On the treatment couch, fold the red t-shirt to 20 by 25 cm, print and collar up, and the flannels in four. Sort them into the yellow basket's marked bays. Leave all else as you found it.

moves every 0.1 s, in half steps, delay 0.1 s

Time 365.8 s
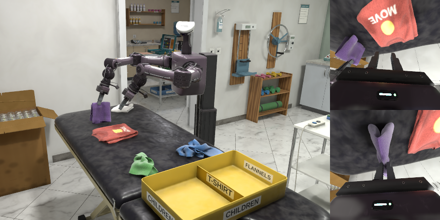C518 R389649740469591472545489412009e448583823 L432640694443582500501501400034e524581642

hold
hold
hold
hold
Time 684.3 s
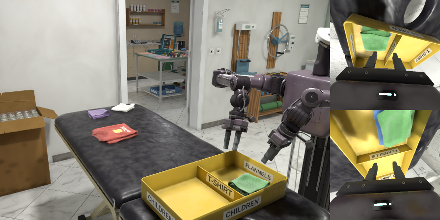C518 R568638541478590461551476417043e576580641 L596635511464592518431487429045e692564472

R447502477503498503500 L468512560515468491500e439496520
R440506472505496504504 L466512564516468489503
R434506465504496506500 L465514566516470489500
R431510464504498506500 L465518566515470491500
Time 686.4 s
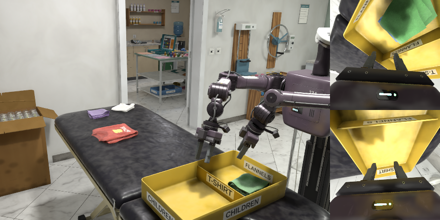C518 R536643524474590466555485418050e579579618 L579643541469592523473515405051e662568484

hold
B500498500
B501495500
B501491499
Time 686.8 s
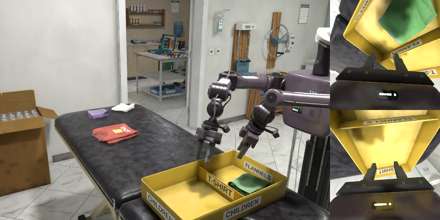C518 R536643525474590466556485418050e579579618 L579642541469592523473515405051e662567484

R500500504 B501487499
B502483499
B503479498
B503476498
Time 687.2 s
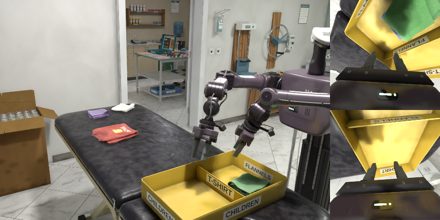C518 R532643530474590466555485418050e576579623 L575642546469592523473515405051e659567488

B503472498
B503469497
B504466497
B505463497
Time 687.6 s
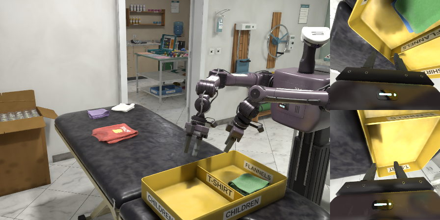C518 R524643542474590466555485418050e569579634 L567643558469592524472515405051e651567498

B505459497
B505456496
B505453496
B506451496
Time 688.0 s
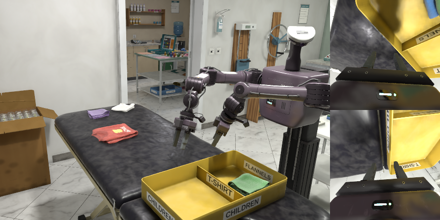C518 R512643559473590467554485417050e559579649 L556643574469592524471515405051e639567513

B506448496
B506445495
B506443495
B507442495
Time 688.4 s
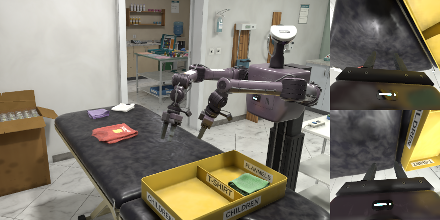C518 R498643581473590467553485416050e546579670 L541643595469592524470515406051e625567533

B507439495
B507437495
L501500503 B507436495
B508434495
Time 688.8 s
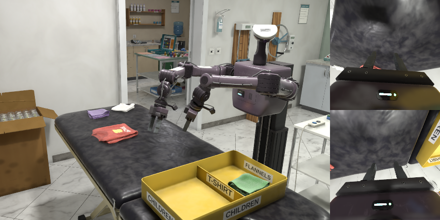C518 R482643606472590467551485415050e531579694 L525643620470592525469515406051e608567556

B508432495
B508432494
B508431494
R504498502 B508430494
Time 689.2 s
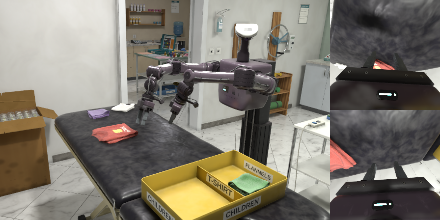C518 R464643634472590468550485415050e516579721 L508643648470592525467515407051e590568582

B508430494
B508430494
B508429494
B508429495
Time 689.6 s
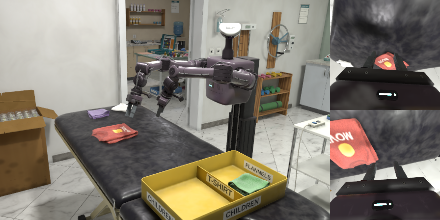C518 R446643664471590468548485414050e499579750 L490643677471592526465515407051e571568609

B508430495
B508430494
B508431494
B507432494
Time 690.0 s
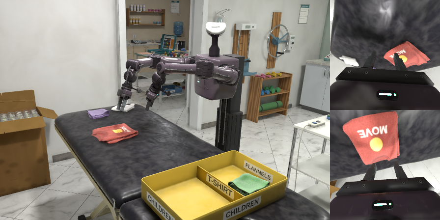C518 R429643694471590469547485413050e484579779 L474643706471592526464515408051e553568637

B507433495
B508434495
B508436495
B507438494
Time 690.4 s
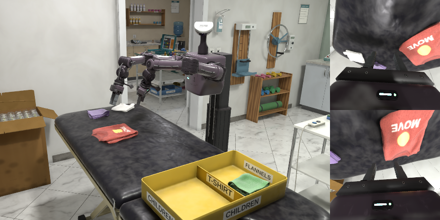C518 R414643723470590469545485412050e469579807 L458643734472592527462515409051e536568664

B507439495
B507441495
B506443495
B506446496
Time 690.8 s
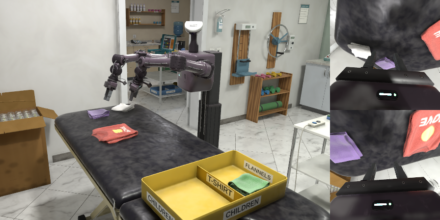C518 R400643749470590470544485411050e457579833 L444643759472592527461515409051e521568688

B506449496
B506451496
B505454496
B505457497
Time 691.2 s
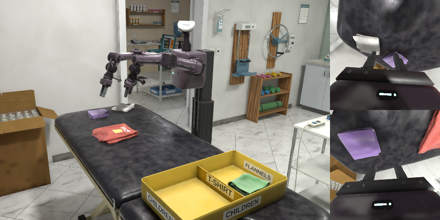C518 R388643771469590470543485411050e446579855 L433643781472592528460515410051e509568710

B505460497
B504463497
B504466497
B503469497
